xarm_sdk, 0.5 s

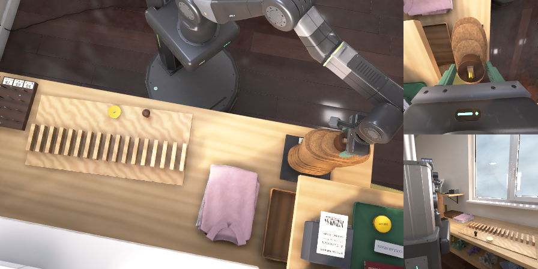R 731 37 408, 0 0 -100, -64 77 0, 70. Base. Camera 623 -439 1478, -16 14 -98, 62 78 1
arm.set_servo_cartesian([730.6, 36.8, 408.4, 179.9, 0.2, -140.0])
arm.set_gripper_position(539)
base.move(0.0, 0.0, 0.0)

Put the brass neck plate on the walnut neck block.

arm.set_servo_cartesian([727.8, 33.1, 456.0, 179.9, 0.2, -139.9])
arm.set_gripper_position(562)
base.move(0.0, -0.1, 0.0)
